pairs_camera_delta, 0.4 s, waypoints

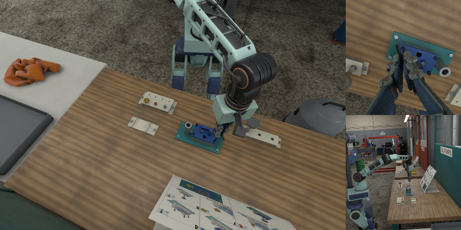R 164 58 589, 0 52 85, -98 18 -11, 4. Base. Camera 681, 1 -52 -85

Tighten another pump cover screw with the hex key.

position x=+0 y=+1 z=+2 rotation rx=-0.3 ry=+20.4 rz=+33.3 grip=-4
